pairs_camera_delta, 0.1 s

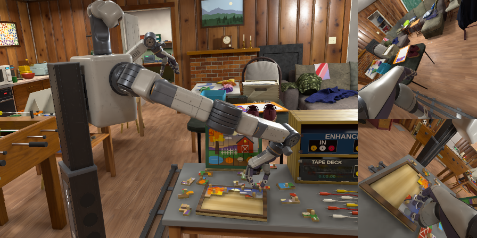R 311 256 1155, 4 97 24, -99 1 14, 18, tips 15 31 125, 24 63 126, 6 63 125, -10 40 66, -21 39 58. L -54 -270 1727, 6 97 25, -82 19 -54, 96, tips 15 12 123, 21 -106 124, 4 -106 125, -13 -107 122, -28 -104 102. Base. Camera 611, -6 -97 -25

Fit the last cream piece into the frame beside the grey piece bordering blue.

R: position x=+11 y=-4 z=+14 rotation rx=+0.4 ry=+9.4 rz=+1.5 grip=-1 thumb thumb_x=+0 thumb_y=-1 thumb_z=+0 index index_x=+0 index_y=+0 index_z=+0 middle middle_x=+0 middle_y=+0 middle_z=+0 ring ring_x=+0 ring_y=+0 ring_z=+0 little little_x=+0 little_y=+0 little_z=+0 | L: position x=+0 y=+0 z=+0 | base forward=+0 left=+0 turn_left=+0.0
